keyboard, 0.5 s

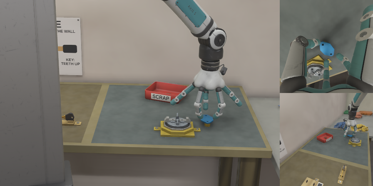R 229 605 1435, -1 100 0, -2 0 -100, 64, tips 0 -40 146, 113 -37 129, 24 32 146, -24 32 146, -112 -37 129. Camera 647, 0 35 94, 100 -1 0

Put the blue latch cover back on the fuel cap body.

> d1 f14 w1
